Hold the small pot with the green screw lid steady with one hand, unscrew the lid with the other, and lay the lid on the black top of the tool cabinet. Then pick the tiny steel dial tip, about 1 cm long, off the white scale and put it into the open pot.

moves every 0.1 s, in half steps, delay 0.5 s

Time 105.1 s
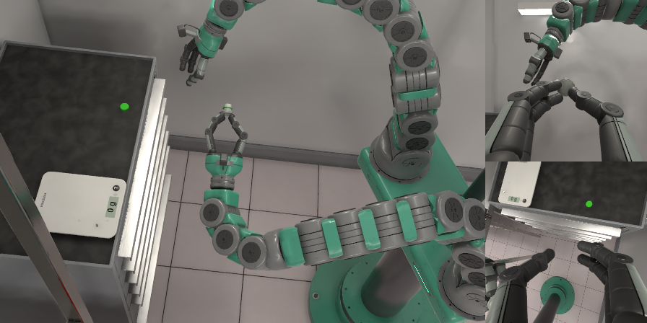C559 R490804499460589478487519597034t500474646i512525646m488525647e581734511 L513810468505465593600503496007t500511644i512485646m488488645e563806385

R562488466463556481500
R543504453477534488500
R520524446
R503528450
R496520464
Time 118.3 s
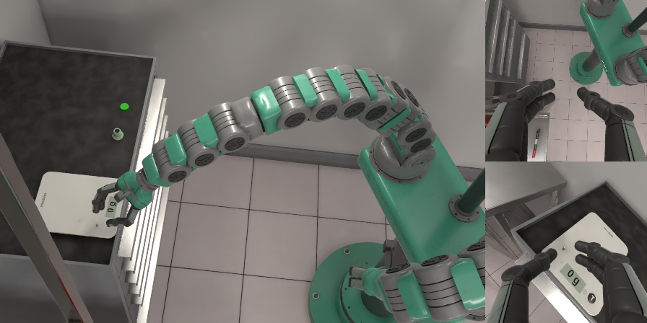C559 R441837413432570476438464570027t500477646i512521647m488522647e544768450 L590797361503589545600501492033t500526645i512475647m488476647e646725351

R486520495t500509497i500493498m500493498
R492520499t500501500i500499500m500498500
R496518500t500498501
R500516500
R500512500
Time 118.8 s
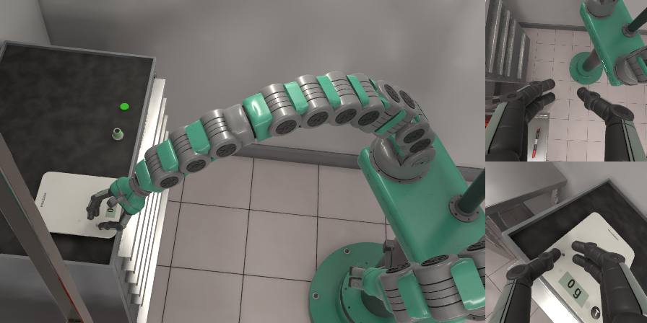C559 R436842411433570476438464570015t500484646i512516647m488516647e540773449 L590797361503589545600501492033t500526645i512475647m488476647e646725351

hold
hold
Rt500500501i500498500m500498500
R500506500t500502501i500495500m500495500
Rt500503501
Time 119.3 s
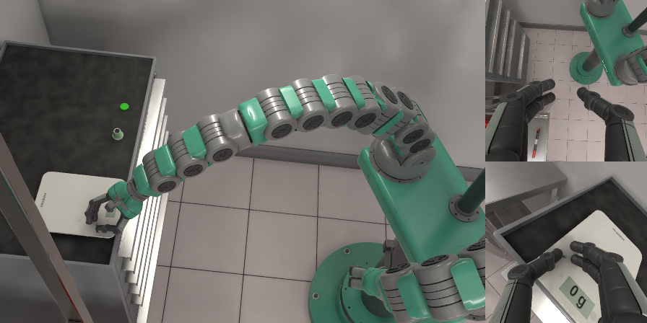C559 R435846411432569476438464570010t500487645i512514646m488514646e538776449 L590797361503589545600501492033t500526645i512475647m488476647e646725351

Rt500503501i500495500m500495500
Rt500503501i500495500m500495500
Rt500504501i500495500m500495500
Ri500496500m500495500
Rt500503499i500497499m500496499
R498506500t500505497i500497498m500494497
hold
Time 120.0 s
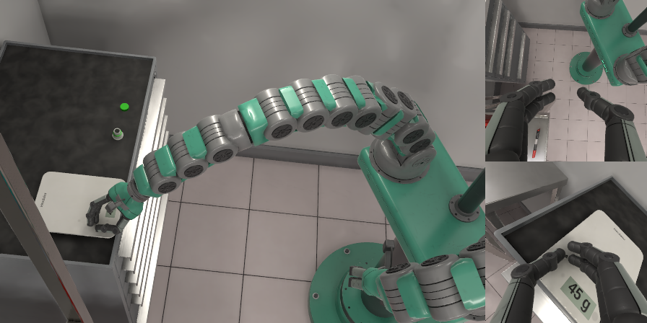C559 R435846411432569475438464570002t500491645i512510647m488510647e538776448 L590797361503589545600501492033t500526645i512475647m488476647e646725351

Rt500505498i500496499m500493498
hold
hold
R500500498
R502494498
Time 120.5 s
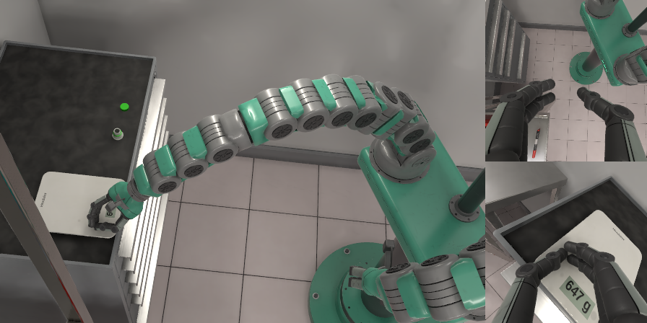C559 R435846411432569476438464570000t500494645i512505646m488508647e538776448 L590797361503589545600501492033t500526645i512475647m488476647e646725351

R504484500
R506474502t500502499i500498499m500497499
R508472503
R510476503
R510480505
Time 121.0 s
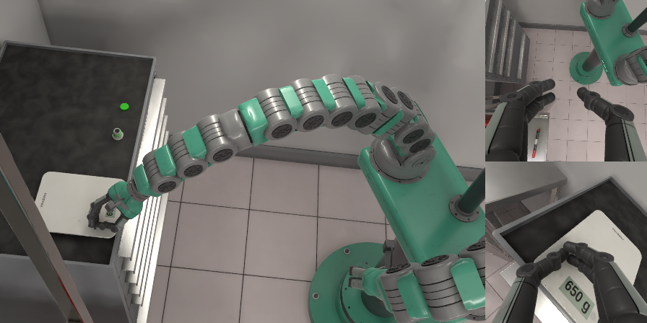C559 R435846411432569476438464570000t500495645i512504646m488508647e538776448 L590797361503589545600501492033t500526645i512475647m488476647e646725351

R508484503t500503499
Ri500497499m500498499
Rt500504498
Rt500502500i500498500m500499500
hold
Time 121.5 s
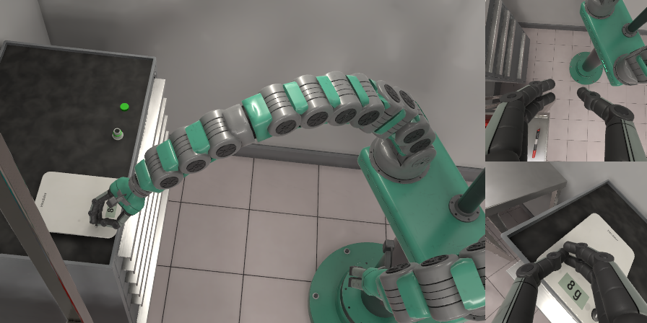C559 R437841412432569476438464570000t500495645i512504646m488503646e540773449 L590797361503589545600501492033t500526645i512475647m488476647e646725351

Ri500498499
Rt500501499i500499499m500499500
hold
hold
Ri500498499
Rt500502499m500499499
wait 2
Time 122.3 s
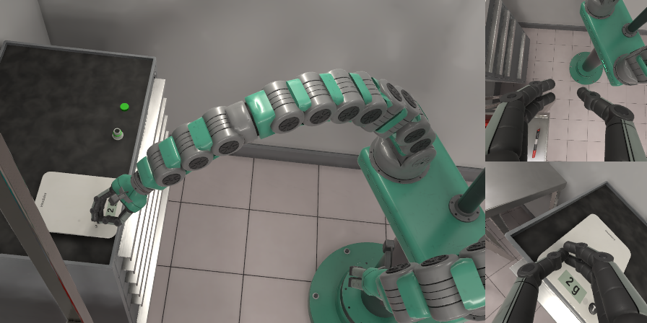C559 R438839412432569476438464570000t500495646i512504647m488504647e542771450 L590797361503589545600501492033t500526645i512475647m488476647e646725351

Ri500498499
hold
Rt500503499m500498499
hold
hold
Rt500502499
Rm500499500
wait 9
Rt500500499i500500499m500501500
Rt500493500i500506500m500507500
Rt500488500i500511500m500512500
Rt500488501i500512501m500512500
hold
hold
hold
hold
hold
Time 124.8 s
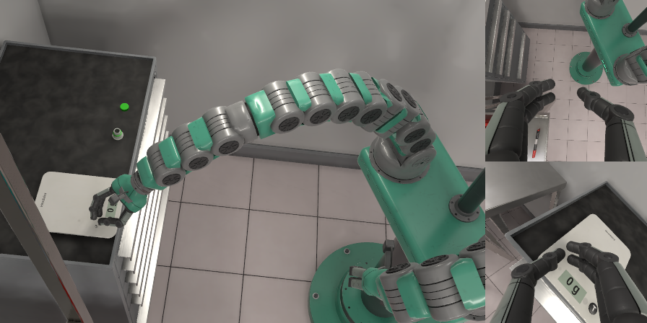C559 R438839412432569476438464570006t500488645i512511646m488511646e542771450 L590797361503589545600501492033t500526645i512475647m488476647e646725351

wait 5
R496504496503496508500t500502500i500497500m500498500
R490512495503492516500t500505498i500496499m500497499
R487516493503490520500t500502500i500498500m500498500
R492520495503490520500t500505498i500496498m500497499
R494520494503494514500t500508497i500493498m500494498
R494520496501498508500t500499501i500500501m500500501
R498520498i500502501
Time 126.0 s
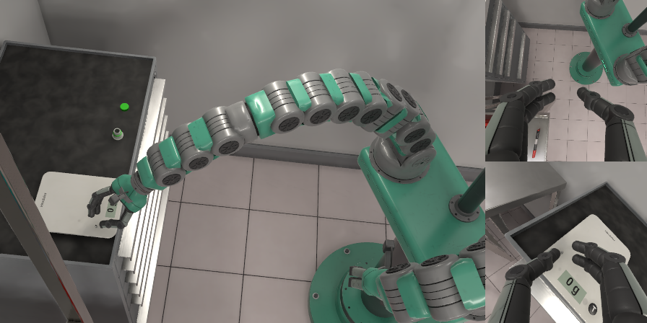C559 R437839412431568475438463569017t500483646i512517647m488517646e542771450 L590797361503589545600501492033t500526645i512475647m488476647e646725351

R500514500
R500508500
Rt500499500
hold
hold
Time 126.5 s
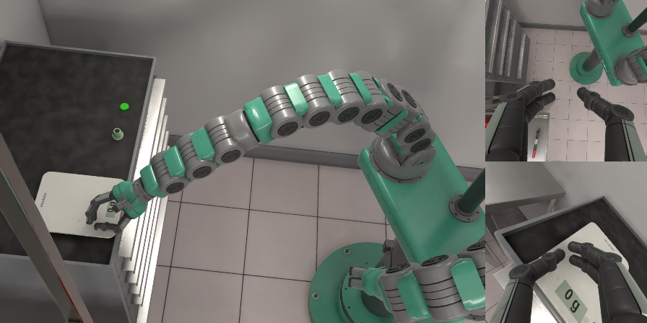C559 R435843410424559473440453564004t500490643i512510645m488511645e541775449 L590797361503589545600501492033t500526645i512475647m488476647e646725351

hold
hold
hold
hold
hold
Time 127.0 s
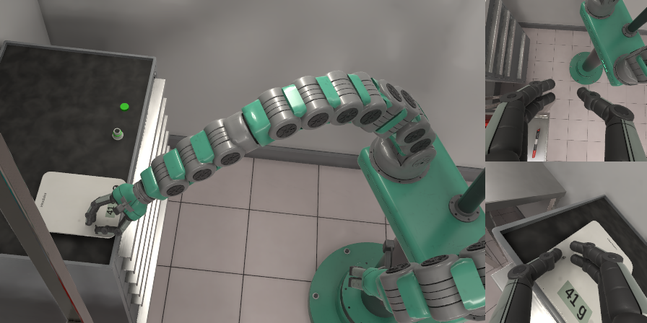C559 R435845410424559472440453564012t500485646i512514646m488514647e541776449 L590797361503589545600501492033t500526645i512475647m488476647e646725351

R502502500t500505500i500495500m500494500
hold
R500504500t500505500
Rt500505500i500495500m500494500
R500504500t500505500i500495500m500495500
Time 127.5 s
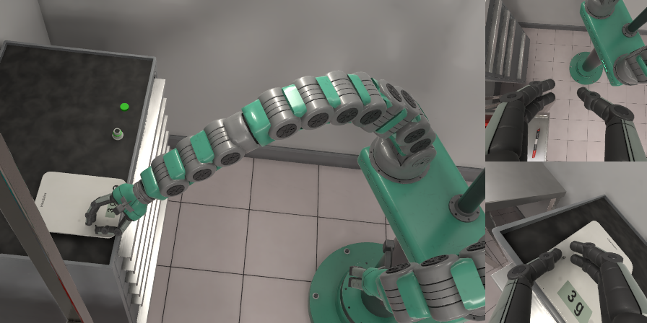C559 R435845410424559472440453564012t500485645i512514646m488514647e541776449 L590797361503589545600501492033t500526645i512475647m488476647e646725351

Rt500504500i500495500
Rt500502499i500499499m500497498
Rt500503498i500499499m500495497
hold
Rt500505498i500497499m500494498
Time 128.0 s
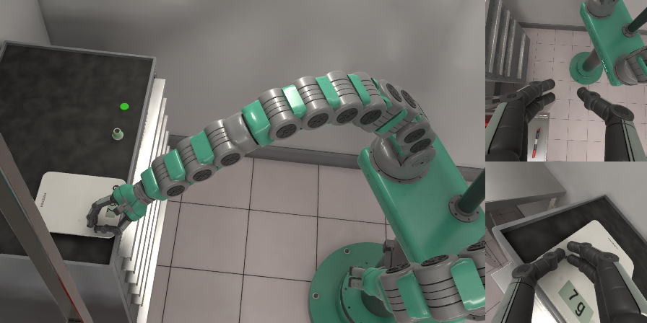C559 R435846410424559472440453564001t500491645i512509646m488508647e541777449 L590797361503589545600501492033t500526645i512475647m488476647e646725351

hold
hold
Rm500494498
R500502500
hold
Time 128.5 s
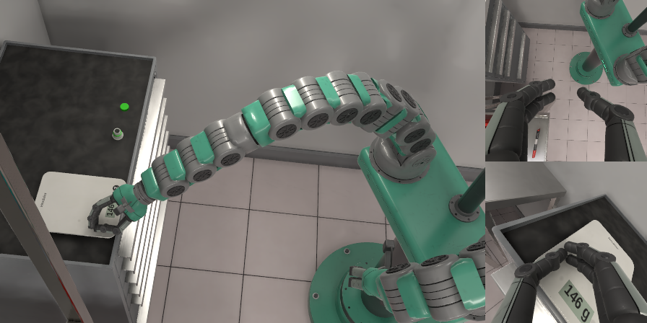C559 R435846410424559472440453564000t500494645i512505646m488506647e541777449 L590797361503589545600501492033t500526645i512475647m488476647e646725351

hold
R500500500
R500496500
R500494500
R500490500
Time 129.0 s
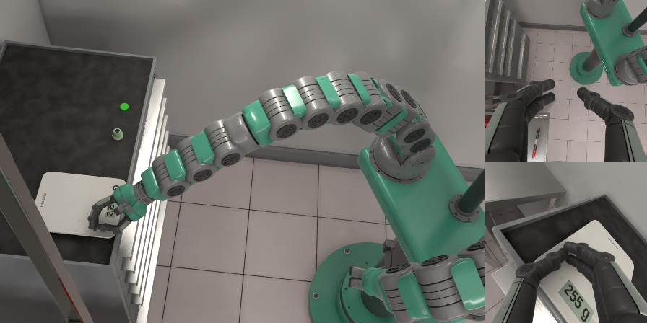C559 R435846410424559472440453564000t500495645i512504646m488506647e541777449 L590797361503589545600501492033t500526645i512475647m488476647e646725351

R500486500
R500480500
R500476500
R500474500
R498478500
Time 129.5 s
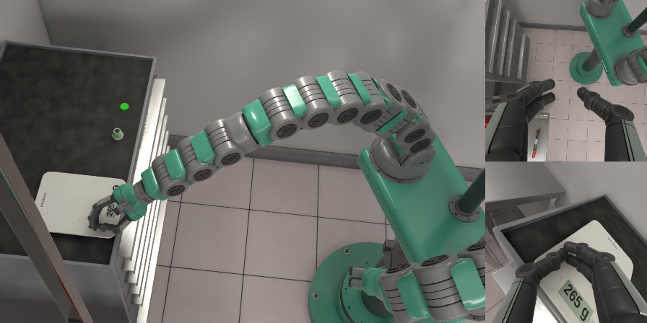C559 R435846410424559472440453564000t500495645i512504646m488505647e541776449 L590797361503589545600501492033t500526645i512475647m488476647e646725351

R498482500
R500490500
hold
hold
R500500500
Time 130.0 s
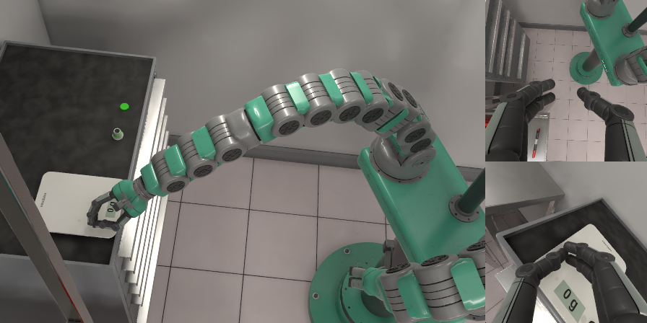C559 R435841410424559472440453564000t500495645i512504646m488505647e542774450 L590797361503589545600501492033t500526645i512475647m488476647e646725351

R500500504
R502498530500504500500
R504498560500508500500
R504498592500512500500
R507500606502514498500
R506494614500514500500
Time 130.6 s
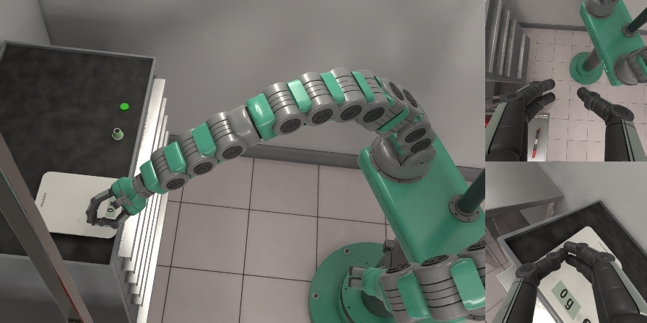C559 R435838410424559472440453564000t500495645i512504646m488505647e543772450 L590797361503589545600501492033t500526645i512475647m488476647e646725351

R508494614500514500500
R508500614500516498500
R506498614502516498500
R506496614502516500500
R506496614500516500500
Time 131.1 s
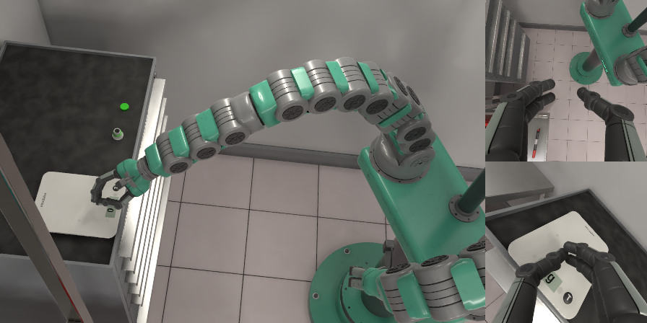C559 R436838427422559478445453569000t500495645i512504646m488505647e545769458 L590797361503589545600501492033t500526645i512475647m488476647e646725351

R506496612500516500500
R505500606500514500500
R506516584500512502500
R504532560m500494497
R502540532502504500500
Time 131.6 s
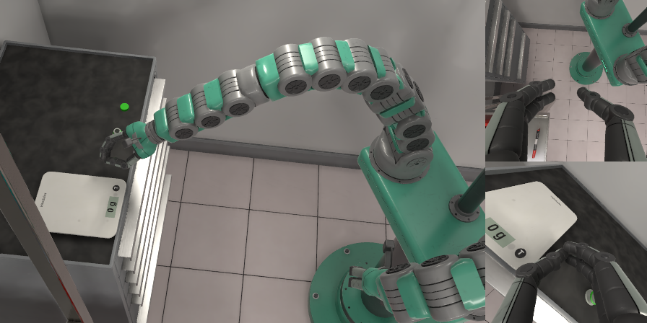C559 R438837457420559489454452575000t500495645i512504646m488505647e548764473 L590797361503589545600501492033t500526645i512475647m488476647e646725351

R501536512
R500522502t500503499m500495498
Rt500501500i500499500m500496499
hold
Rt500502499m500496498
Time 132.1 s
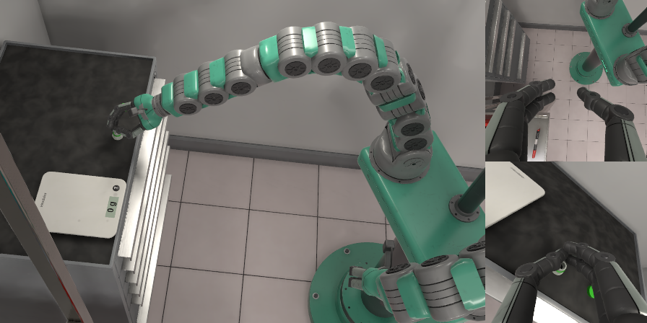C559 R440839480419558497463453580000t500495645i512504646m488505647e549764485 L590797361503589545600501492033t500526645i512475647m488476647e646725351

hold
hold
hold
hold
Rt500501500m500498500
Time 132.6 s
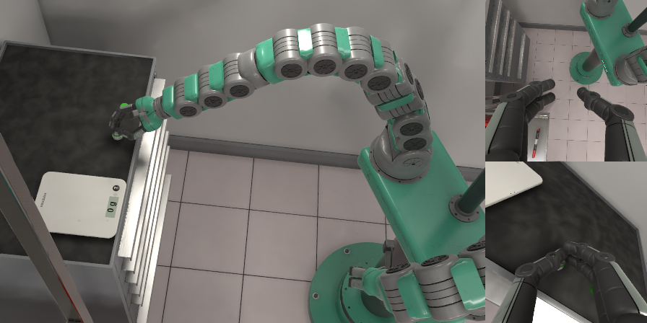C559 R440844482419559498463452580000t500494645i512504646m488505647e548767485 L590797361503589545600501492033t500526645i512475647m488476647e646725351

Rt500500501i500499500m500500501
Rt500499500i500501500m500501500
Rt500498499i500502500m500501499
Rt500497499i500503500m500502499
Rt500497500i500504500m500503500
Rt500492500i500509500m500509500
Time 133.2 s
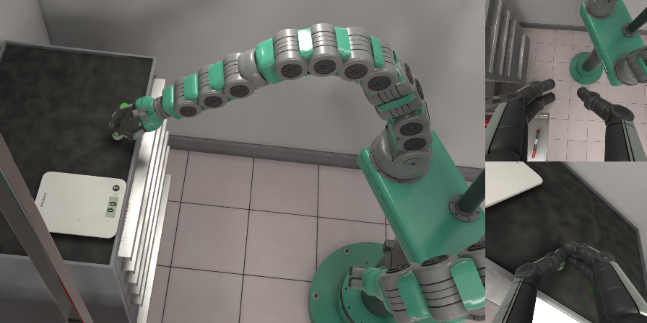C559 R440844482419559498463452580000t500494645i512504646m488505647e548766485 L590797361503589545600501492033t500526645i512475647m488476647e646725351

Rt500492500i500509500
Rt500494500
hold
hold
R502500500
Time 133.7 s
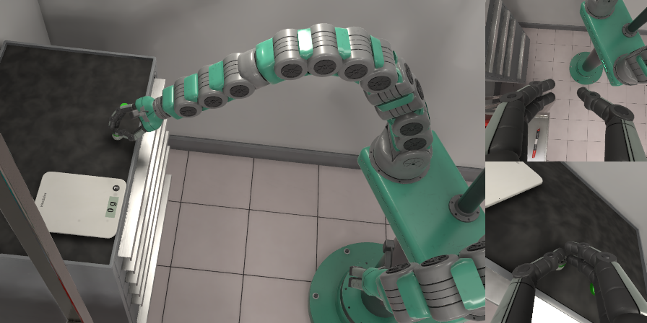C559 R440844482419559498463452580000t500491645i512506646m488507647e548766485 L590797361503589545600501492033t500526645i512475647m488476647e646725351

hold
hold
hold
R500466500t500494500i500506501m500506500
R502432502498502500500t500489500i500511501m500511500
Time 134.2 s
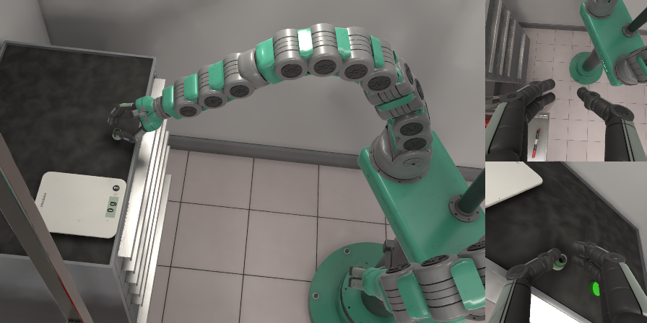C559 R440844482419559498463452580015t500483645i512516646m488516647e548766485 L590797361503589545600501492033t500526645i512475647m488476647e646725351

R504418504488508499500t500484500i500516500m500516500
R508432505478514498500i500513500m500513500
R508436505472520498500t500492500e525464514
R509432507470522500500e525466510
R509430509468524498500
R509432507468522498500
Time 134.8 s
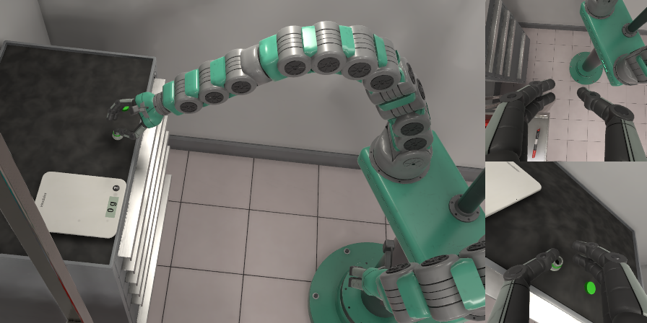C559 R440837482419558498464452580024t500479645i512520647m488520647e550763485 L590797361503589545600501492033t500526645i512475647m488476647e646725351

R509444507474518498500
R508460505480514499500
R504476504488510501500
hold
R500498500
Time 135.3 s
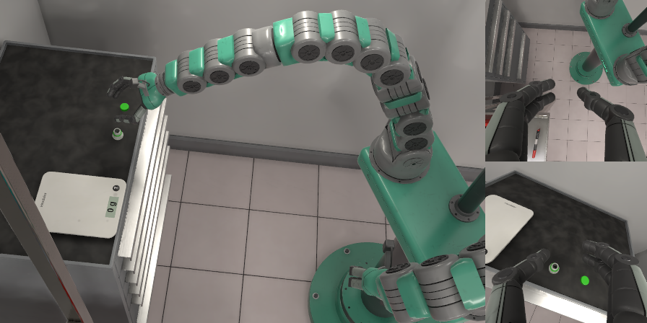C559 R442820484419559498478474594049t500466645i512532647m488533647e557753487 L590797361503589545600501492033t500526645i512475647m488476647e646725351

hold
hold
hold
hold
hold
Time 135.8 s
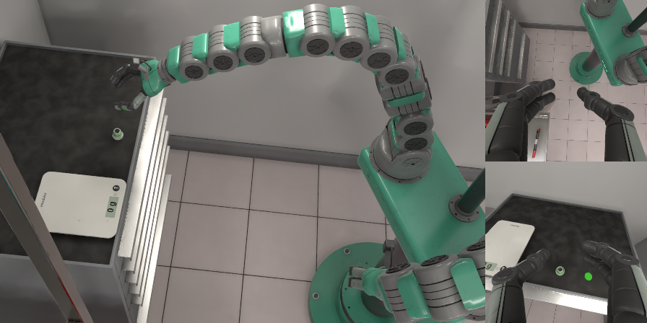C559 R444810485419559498489489599050t500466645i512533647m488533647e560749488 L590797361503589545600501492033t500526645i512475647m488476647e646725351

hold
hold
hold
hold
hold
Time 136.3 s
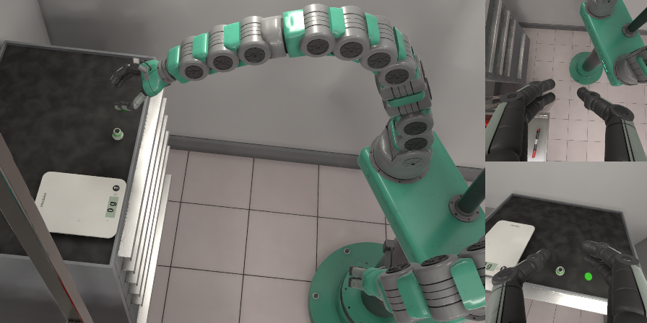C559 R444810485419559498489489599050t500466645i512533647m488533647e560749487 L590797361503589545600501492033t500526645i512475647m488476647e646725351

hold
hold
hold
hold
hold
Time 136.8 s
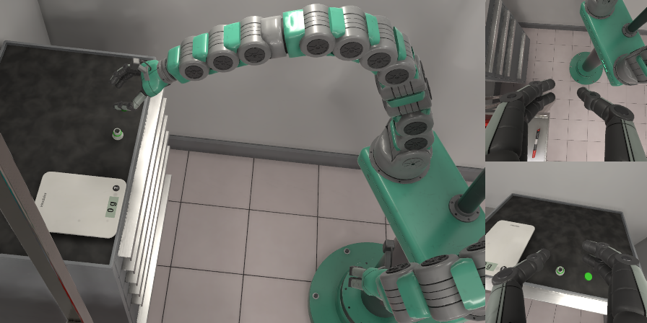C559 R444810485419559498489489599050t500466645i512533647m488533647e560749487 L590797361503589545600501492033t500526645i512475647m488476647e646725351

done
